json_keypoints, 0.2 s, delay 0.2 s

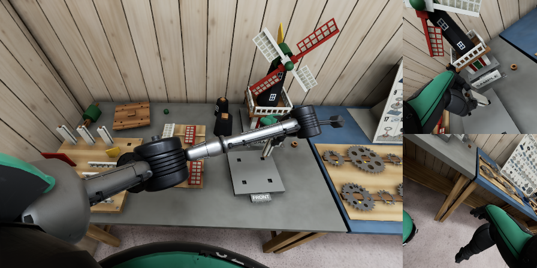R 115 -450 796, 1 1 -100, 100 0 1, 96, tips 15 -12 123, 21 106 124, 4 106 125, -13 107 122, -28 104 102. L 524 -96 971, 1 0 -100, -93 -36 0, 8, tips 16 -30 124, 16 -60 125, 7 -45 63, -10 -43 56, -22 -41 51. Base. Head 17 49. Camera 80 22 1455, 62 20 -76, 30 -96 0
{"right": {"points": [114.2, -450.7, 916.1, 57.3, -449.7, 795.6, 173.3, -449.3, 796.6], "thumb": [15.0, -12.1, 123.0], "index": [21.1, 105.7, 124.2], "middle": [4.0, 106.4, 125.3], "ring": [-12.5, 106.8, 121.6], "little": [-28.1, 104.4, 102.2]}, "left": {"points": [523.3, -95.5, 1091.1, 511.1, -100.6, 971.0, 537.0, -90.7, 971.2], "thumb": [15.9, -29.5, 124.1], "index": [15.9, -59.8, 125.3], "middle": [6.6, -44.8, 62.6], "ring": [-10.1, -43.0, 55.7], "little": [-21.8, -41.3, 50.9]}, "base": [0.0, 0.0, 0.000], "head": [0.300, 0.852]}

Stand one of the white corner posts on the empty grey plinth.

{"right": {"points": [114.2, -449.9, 916.6, 57.3, -449.0, 796.0, 173.3, -448.6, 797.1], "thumb": [14.9, -12.0, 123.1], "index": [21.1, 105.6, 124.3], "middle": [3.9, 106.3, 125.3], "ring": [-12.6, 106.7, 121.6], "little": [-28.2, 104.3, 102.2]}, "left": {"points": [524.1, -96.6, 1076.8, 515.4, -101.7, 956.8, 534.0, -94.5, 956.8], "thumb": [17.4, -49.9, 116.9], "index": [19.8, -39.7, 117.1], "middle": [6.6, -44.8, 62.5], "ring": [-10.4, -42.5, 55.8], "little": [-21.3, -41.3, 51.0]}, "base": [0.2, 0.2, 0.000], "head": [0.298, 0.850]}
